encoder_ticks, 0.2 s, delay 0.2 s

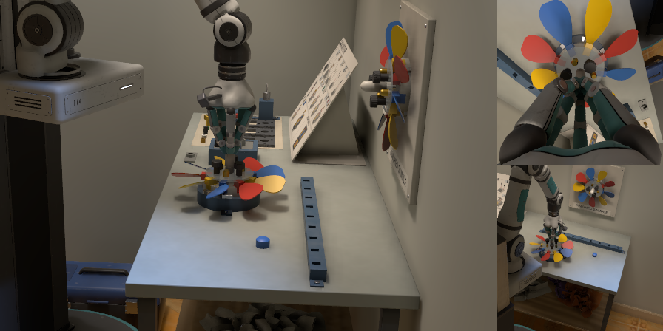R joints -14 17 128 0 35 -103, 455 100 128, 0 0 -100, -44 90 0, 4, tips 0 -11 149, 9 -4 151, 5 7 151, -6 9 150, -7 -3 151. Torso joints 634. Camera 1183 -1358 614, -40 86 -31, 90 43 3
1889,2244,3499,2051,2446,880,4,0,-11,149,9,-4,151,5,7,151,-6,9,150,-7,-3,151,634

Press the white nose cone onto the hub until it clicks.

1889,2269,3501,2049,2424,882,0,0,-4,145,1,0,146,-5,-3,144,1,0,144,2,3,146,632
